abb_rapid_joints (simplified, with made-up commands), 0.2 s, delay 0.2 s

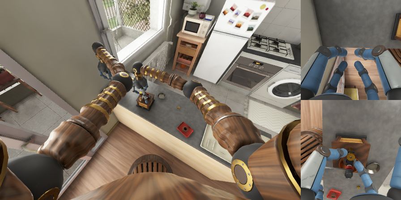R joints 9 62 -80 67 60 -87 124, 744 63 1081, 0 0 -100, 38 -92 0, 34, tips 0 -26 179, 143 0 160, 0 27 178, -142 0 160. L joints -21 70 76 60 -65 -91 67, 856 338 1171, 0 0 -100, 22 -98 0, 34, tips 0 27 178, 27 0 178, 0 -27 179, -27 0 179. Torso joints 635. Base. Camera 113 -2 1867, 56 -2 -83, -4 -100 0
T_ROB_R: MoveAbsJ [8.8,61.7,-79.9,67.1,60.1,-87.2,123.9], v10, fine, tool0;
T_ROB_R: g_MoveTo 33.9;
T_ROB_R: Set_thumb [0.0,-26.3,178.5];
T_ROB_R: Set_index [142.9,-0.3,160.0];
T_ROB_R: Set_middle [0.0,27.1,178.3];
T_ROB_R: Set_ring [-142.0,0.0,160.3];
T_ROB_L: MoveAbsJ [-21.1,69.8,76.1,59.8,-65.4,-90.9,66.5], v10, fine, tool0;
T_ROB_L: g_MoveTo 34.2;
T_ROB_L: Set_thumb [0.0,26.9,178.4];
T_ROB_L: Set_index [26.6,-0.3,178.4];
T_ROB_L: Set_middle [0.3,-26.9,178.5];
T_ROB_L: Set_ring [-27.0,0.1,178.7];
Set_torso [634.6];
Set_base [0.0,0.0,0.0];

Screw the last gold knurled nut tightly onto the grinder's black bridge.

T_ROB_R: MoveAbsJ [14.2,64.4,-79.6,75.9,63.0,-92.8,121.1], v200, fine, tool0;
T_ROB_R: g_MoveTo 33.6;
T_ROB_R: Set_thumb [0.0,-26.2,178.6];
T_ROB_R: Set_index [146.0,-0.3,157.4];
T_ROB_R: Set_middle [-0.2,26.9,178.4];
T_ROB_R: Set_ring [-145.4,0.0,157.1];
T_ROB_L: MoveAbsJ [-21.2,69.9,76.1,59.9,-65.4,-90.9,66.5], v10, fine, tool0;
T_ROB_L: Set_thumb [0.0,27.0,178.4];
T_ROB_L: Set_index [26.7,-0.3,178.3];
T_ROB_L: Set_middle [0.4,-27.6,178.6];
T_ROB_L: Set_ring [-27.7,-0.1,178.6];
Set_base [0.1,0.0,0.0];
